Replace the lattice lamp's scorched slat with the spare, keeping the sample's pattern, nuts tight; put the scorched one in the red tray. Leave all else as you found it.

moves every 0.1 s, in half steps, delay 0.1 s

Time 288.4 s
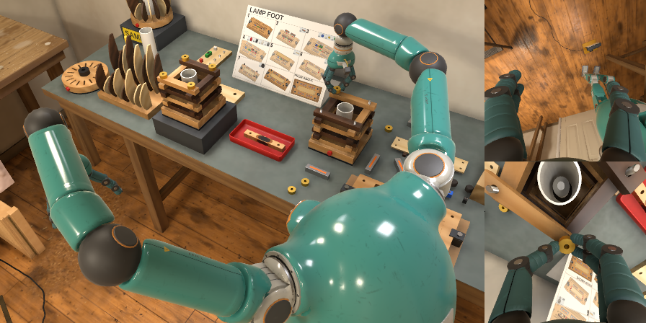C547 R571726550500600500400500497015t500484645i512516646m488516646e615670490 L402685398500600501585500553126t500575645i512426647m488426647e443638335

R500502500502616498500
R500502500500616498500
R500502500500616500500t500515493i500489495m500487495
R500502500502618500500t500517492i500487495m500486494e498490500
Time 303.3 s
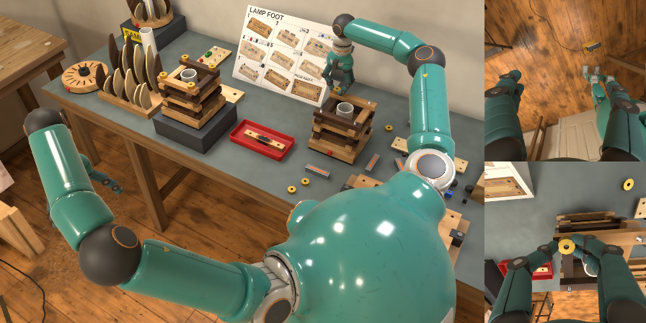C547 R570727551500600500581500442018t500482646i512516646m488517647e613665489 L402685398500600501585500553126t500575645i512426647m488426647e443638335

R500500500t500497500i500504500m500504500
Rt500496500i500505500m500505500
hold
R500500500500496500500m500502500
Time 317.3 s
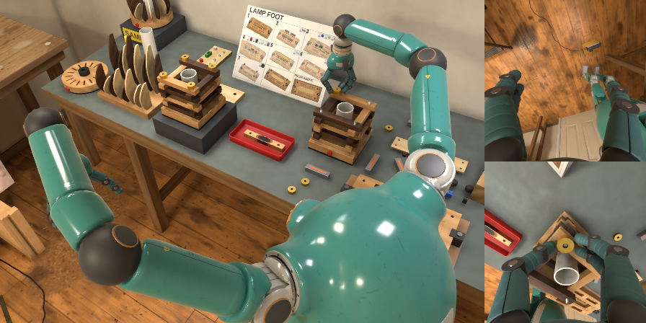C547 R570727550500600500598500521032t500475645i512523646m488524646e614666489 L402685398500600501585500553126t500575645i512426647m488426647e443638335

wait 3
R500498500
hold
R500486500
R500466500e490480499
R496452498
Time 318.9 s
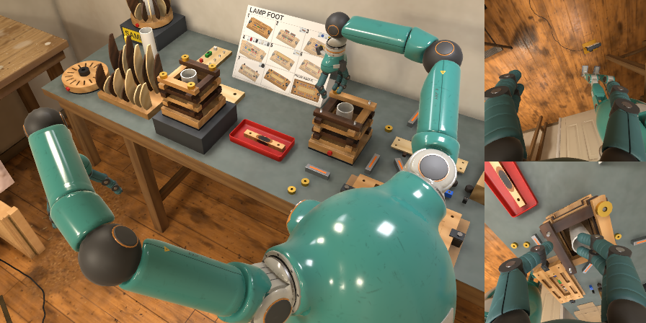C547 R560715528500600501580499561037t500473645i512526647m488526646e620658485 L402685398500600501585500553126t500575645i512426647m488426647e443638335

R455500404498434502500e501488494
R455500404498434502500
R455502404498434500500
R453506404498434500500
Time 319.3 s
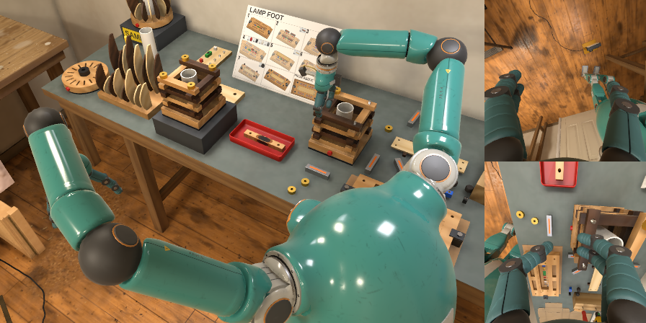C547 R550715507500600501541499591037t500473645i512526647m488526646e621655483 L402685398500600501585500553126t500575645i512426647m488426647e443637335

R455512406498434500500
R461532419498434500500
R471560438498434500500e470514515
R482586462498434502500e478528517
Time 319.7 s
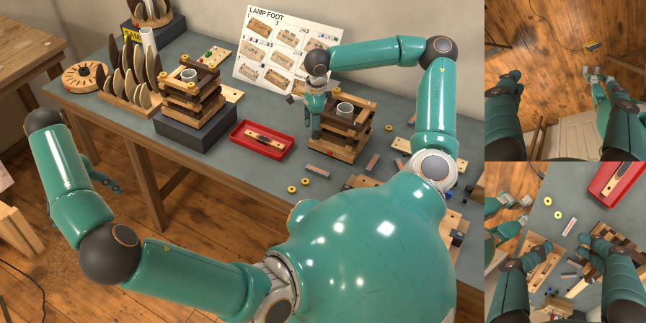C547 R541718487501600501491499600037t500473645i512526647m488526646e615655485 L402685398500600501585500553126t500575645i512426647m488426647e443637335

R492600481498434502500e483540520
R499604494498434502500e486544518
R502604500498434500500
R502598500500442500500
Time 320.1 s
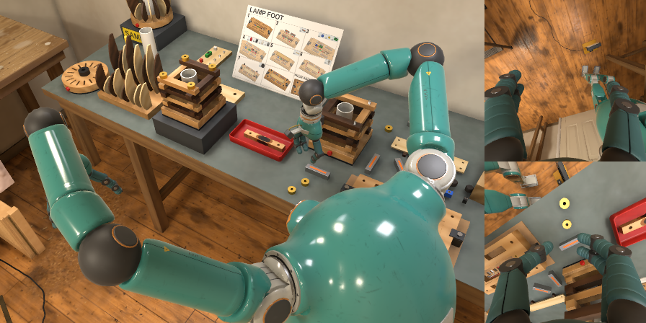C547 R538739482500600500445500583036t500473645i512526647m488526646e610663489 L402685398500600501585500553126t500575645i512426647m488426647e442638335

R500590500500454500500
R500570500500468502500
R500546502500484502500
R500526500
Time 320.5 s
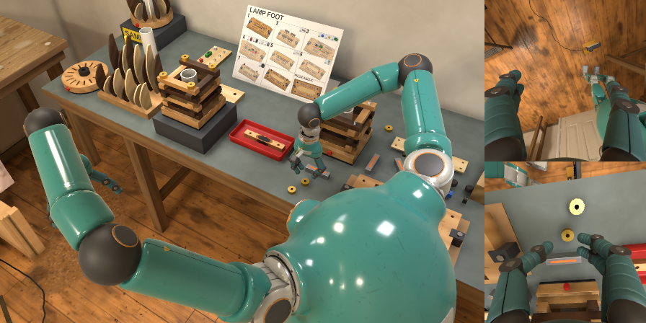C547 R538758482500600500419500559036t500473645i512526647m488526646e607673492 L402685398500600501585500553126t500575645i512426647m488426647e443638335

R500510500
R502502500500500500500
hold
hold
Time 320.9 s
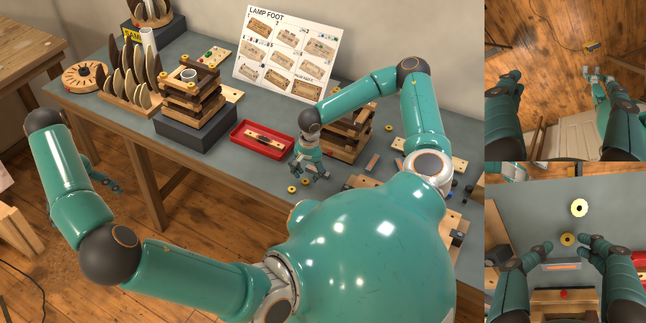C547 R538761482500600500417500556036t500473645i512526647m488526646e607675493 L402685398500600501585500553126t500575645i512426647m488426647e443637335

hold
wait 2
R498514502
R498528504
R500530504
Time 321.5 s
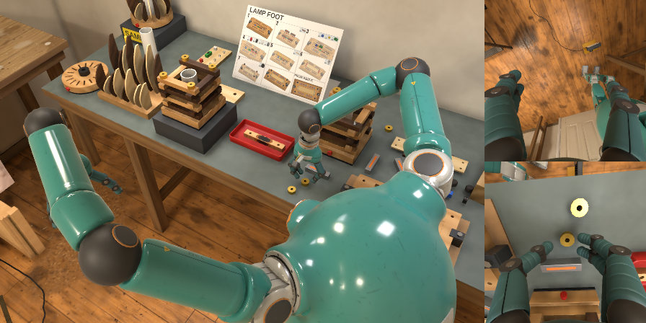C547 R538763482500600500418500557036t500473645i512526647m488526646e606676493 L402685398500600501585500553126t500575645i512426647m488426647e443637335

R500524502
R500520500
R500514500
R500508500
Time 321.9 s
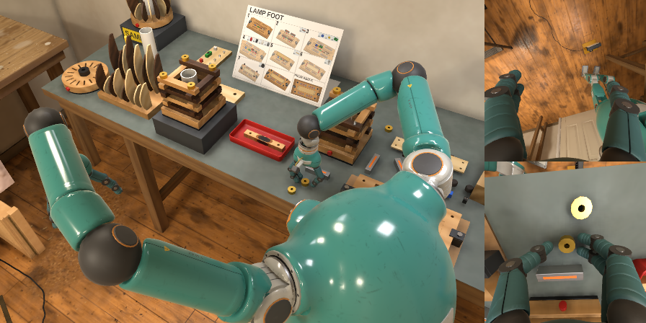C547 R538769483500600500418500557036t500473645i512526647m488526646e605679494 L402685398500600501585500553126t500575645i512426647m488426647e443638335

hold
hold
Rt500504500i500496500m500497500
Rt500512500i500488500m500489500
Rt500512500m500489500
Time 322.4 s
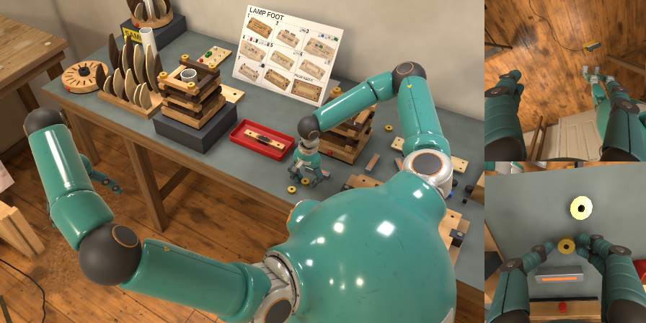C547 R538769483500600500418500557033t500475645i512525647m488524646e605679494 L402685398500600501585500553126t500575645i512426647m488426647e443637335

Rt500511500i500488500m500489500
Rt500504498i500498499m500498499
Rt500510495i500494497m500493497
Rt500517491i500489494m500487494
